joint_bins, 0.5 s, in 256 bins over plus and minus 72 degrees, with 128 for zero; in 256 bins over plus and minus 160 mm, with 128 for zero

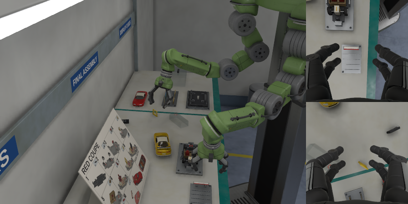R joints 20 -34 75 68 49 -117 60, 479 -295 112, 29 8 -95, 76 -63 18, 56, tips 18 -36 146, 18 36 147, -18 36 147, -18 -36 147. L joints 19 11 56 35 122 165 62, 513 279 122, -20 -34 -92, -87 49 0, 75, tips 18 46 147, 18 -46 147, -18 -46 147, -18 46 147. Torso joints 740. Base. Camera 1076 1126 875, -33 -83 -44, -93 37 0

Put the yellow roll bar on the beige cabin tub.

148 135 125 115 130 143 156 114 128 128 128 128 128 128 128 128 128 128 128 128 128 128 128 128 128 128 128 153 128 128 128 128 128 128 128 128 128 128 128 128 128 128 128 128
